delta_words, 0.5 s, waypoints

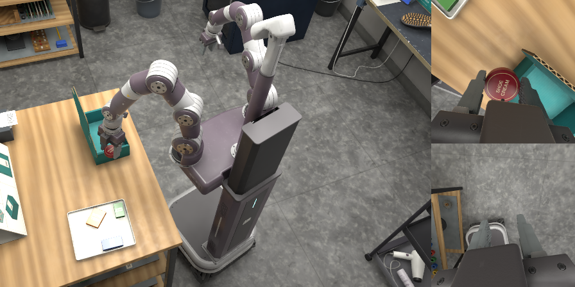R 147 1464 1597, -11 98 14, 79 0 62, 44. L -224 1468 977, -9 99 -13, -82 0 57, 54. Base. Camera 2400, 11 81 58, 99 -13 0

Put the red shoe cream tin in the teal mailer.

R right 0 L left 64 down 23 away 161 tipaway 1 cw 26 close 3 B500500500
